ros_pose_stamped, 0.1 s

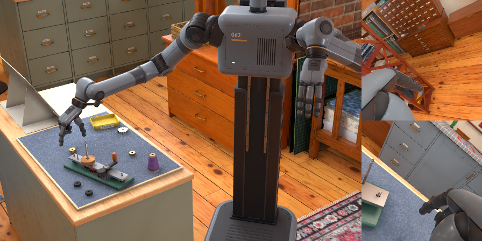R 324 -721 83, 0 1 -100, 79 -62 0, 64, tips 17 -9 122, 29 100 125, 6 44 75, -13 40 66. L 564 217 442, 0 1 -100, -100 1 0, 96, tips 17 13 122, 29 -106 123, 6 -107 125, -18 -107 121. Base. Camera 1977 253 1094, -85 -26 -45, -27 96 -3
right_pose: {position: {x: 0.3237, y: -0.7212, z: 0.0826}, orientation: {x: -0.900, y: -0.436, z: -0.002, w: 0.003}}
right_gripper: {position: 0.0643}
right_thumb: {thumb_x: 0.0165, thumb_y: -0.0086, thumb_z: 0.1224}
right_index: {index_x: 0.0285, index_y: 0.1005, index_z: 0.1247}
right_middle: {middle_x: 0.0056, middle_y: 0.0439, middle_z: 0.0751}
right_ring: {ring_x: -0.0131, ring_y: 0.0402, ring_z: 0.0663}
left_pose: {position: {x: 0.5639, y: 0.2174, z: 0.4417}, orientation: {x: -0.704, y: 0.710, z: 0.004, w: 0.003}}
left_gripper: {position: 0.0960}
left_thumb: {thumb_x: 0.0169, thumb_y: 0.0127, thumb_z: 0.1219}
left_index: {index_x: 0.0291, index_y: -0.1060, index_z: 0.1235}
left_middle: {middle_x: 0.0056, middle_y: -0.1069, middle_z: 0.1246}
left_ring: {ring_x: -0.0180, ring_y: -0.1070, ring_z: 0.1210}
base: {forward: 0.0000, left: 0.0000, turn_left: 0.000}

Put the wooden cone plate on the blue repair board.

right_pose: {position: {x: 0.3325, y: -0.7121, z: 0.0981}, orientation: {x: -0.926, y: -0.376, z: -0.016, w: 0.008}}
right_gripper: {position: 0.0504}
right_thumb: {thumb_x: 0.0165, thumb_y: -0.0004, thumb_z: 0.1235}
right_index: {index_x: 0.0275, index_y: 0.0885, index_z: 0.1247}
right_middle: {middle_x: 0.0056, middle_y: 0.0439, middle_z: 0.0750}
right_ring: {ring_x: -0.0132, ring_y: 0.0404, ring_z: 0.0664}
left_pose: {position: {x: 0.5640, y: 0.2176, z: 0.4417}, orientation: {x: -0.704, y: 0.710, z: 0.004, w: 0.002}}
